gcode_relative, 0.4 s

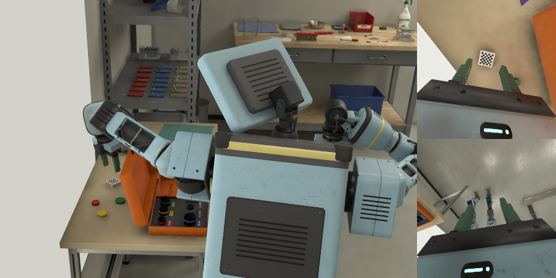R 355 -142 229, 0 0 -100, 1 -100 0, 58. L 478 664 83, 15 -9 -98, -51 -86 0, 61. Base. Camera -1269 -52 1052, 89 17 -41, 20 -98 3

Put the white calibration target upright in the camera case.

T1 G91 G1 X-0.3 Y-0.2 Z0.5
T2 G91 G1 X0.0 Y0.3 Z-4.6
